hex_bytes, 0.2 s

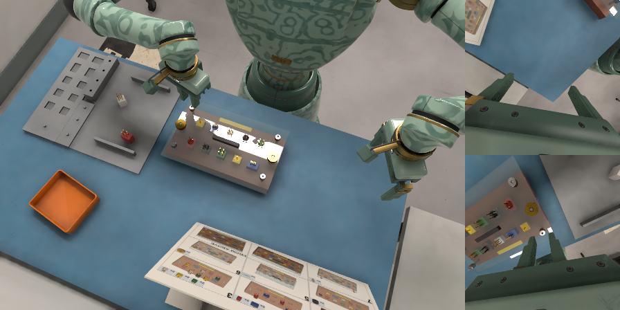R -113 744 465, 0 100 0, -80 0 60, 26. L 307 684 255, 0 100 0, -3 0 100, 110. Base. Camera 1671, -1 92 39, 100 1 0

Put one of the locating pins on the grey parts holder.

8068048BD800800800C42800800800800800800000800800800
